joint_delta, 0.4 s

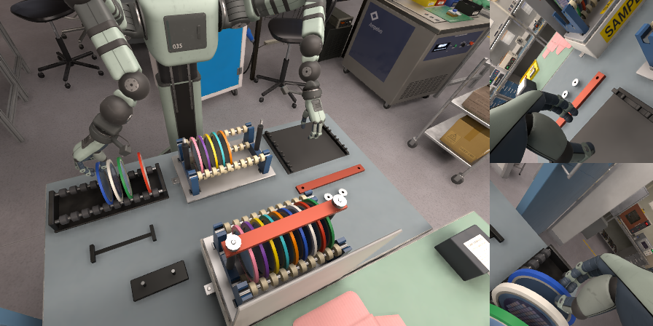R joints 131 12 13 93 63 -22 56, 506 -375 142, 0 -3 -100, -2 -100 3, 12, tips 12 27 104, 20 51 105, 5 52 105, -8 33 55. L joints 132 47 31 106 35 10 -38, 553 297 117, 0 -1 -100, -100 0 0, 41, tips 12 -13 104, 20 -66 105, 5 -66 105, -8 -34 55. Torso joints 766. Base. Camera 1041 -228 734, -55 32 -77, 41 91 9

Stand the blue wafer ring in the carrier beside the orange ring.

R498500500499499501500488t500506500i500494500m500493500r500500500 L500500500500500500500501t500500500i500500500m500501500r500500500 B500500500
